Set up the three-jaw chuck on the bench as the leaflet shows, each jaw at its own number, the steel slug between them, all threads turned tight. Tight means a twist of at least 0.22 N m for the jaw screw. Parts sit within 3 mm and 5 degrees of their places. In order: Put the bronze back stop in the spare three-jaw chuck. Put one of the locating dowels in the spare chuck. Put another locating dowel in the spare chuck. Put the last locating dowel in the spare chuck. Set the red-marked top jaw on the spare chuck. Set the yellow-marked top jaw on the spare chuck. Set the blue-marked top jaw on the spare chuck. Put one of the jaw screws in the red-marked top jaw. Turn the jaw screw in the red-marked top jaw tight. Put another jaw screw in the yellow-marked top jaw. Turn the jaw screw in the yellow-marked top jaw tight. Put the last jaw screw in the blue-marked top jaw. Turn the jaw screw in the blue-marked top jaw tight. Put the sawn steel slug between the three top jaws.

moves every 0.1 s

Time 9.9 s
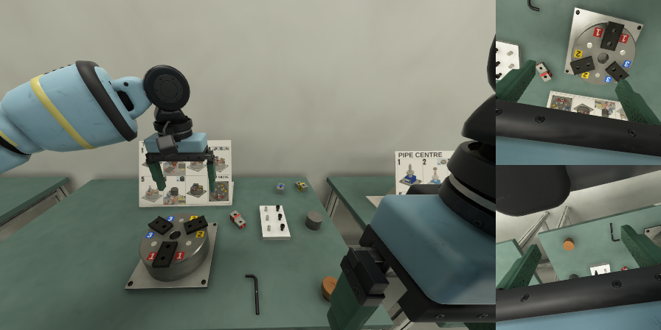C530 R535552264501600500400501500110e609514271 L463563330500600501400500500110e402528286 E500529

hold
L491500499
L477500497
L462500495
L451500494
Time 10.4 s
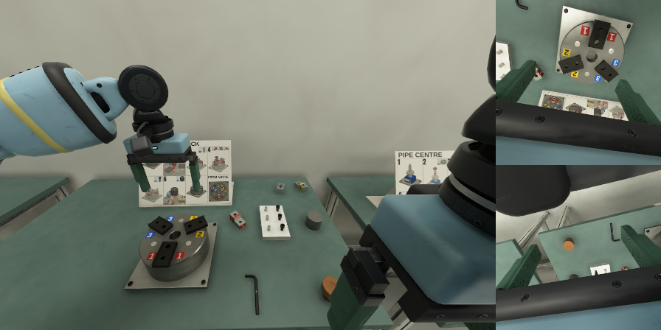C530 R535552264500600500400500500110e609514271 L451563328500600501400500500110e395529283 E500529

L450500494e467503479
L458500495499500500500
L474499496
L490500498
L498500500
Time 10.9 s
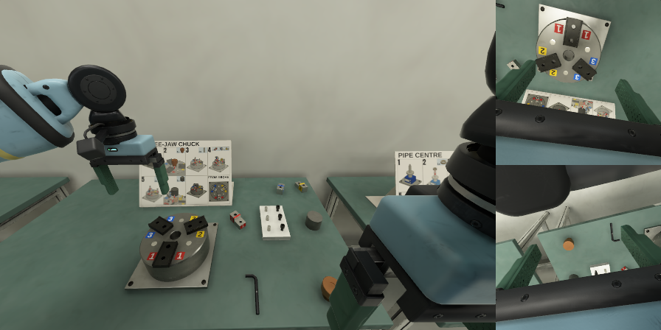C530 R535553264501600500400501500110e609514272 L436563327501600500400501500110e384532275 E500529

hold
hold
B501501500
B502505500
B504510500
B507516501
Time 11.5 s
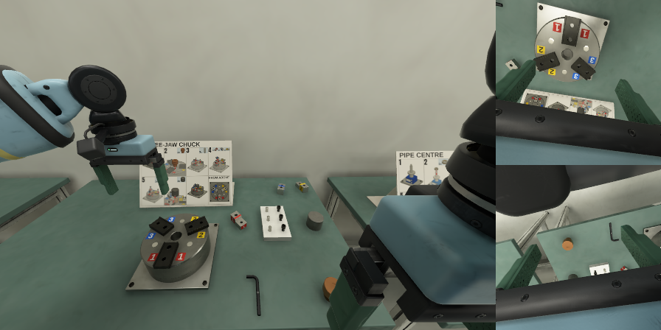C530 R535553264500600500400500500110e608514272 L436563327500600500400500500110e383532275 E500529

B509521501
B511525501
B512528501
B513531501
B515534501
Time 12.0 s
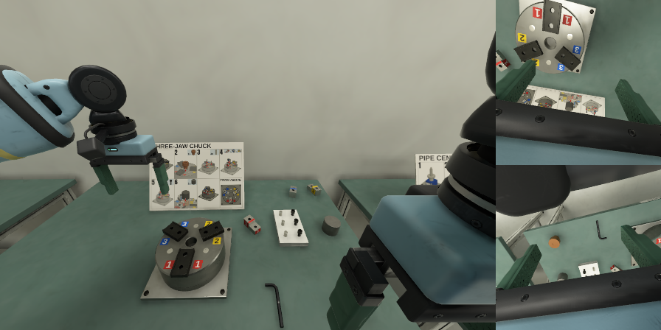C530 R535553264500600500400500500110e609514272 L436563327500600500400500500110e383532275 E500529

B516536502
B516536502
B516537501
B516537501
B515536501
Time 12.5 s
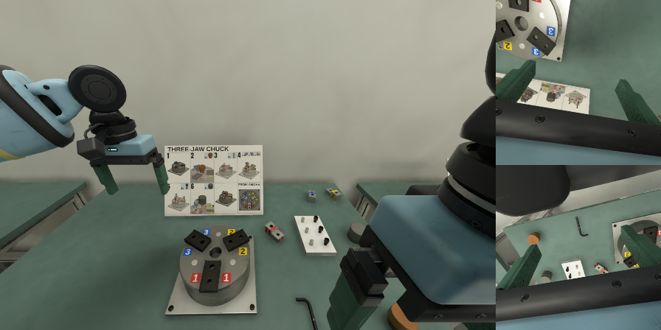C530 R535553264501600500400501500110e609514272 L436563327500600500400500500110e383532275 E500529

B514534502
B514531501
B513527501
B511524501
B508520501
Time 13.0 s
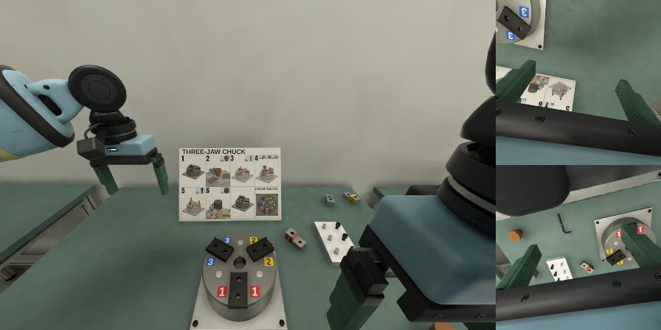C530 R535553264501600500400501500110e609514271 L436563327500600500400500500110e384532275 E500529

B506516501
B504511500
B503505500
hold
hold
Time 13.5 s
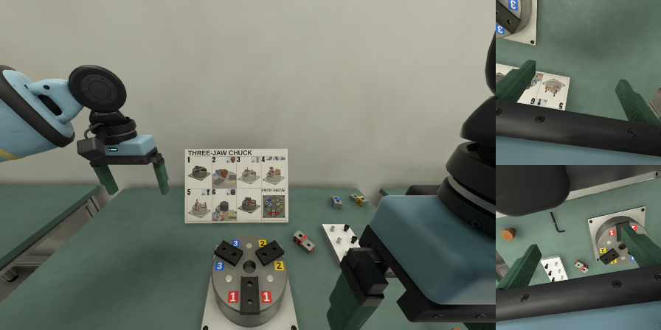C530 R535552264501600500400501500110e609514271 L436563327500600500400500500110e384532275 E500529

hold
hold
hold
hold
hold
hold
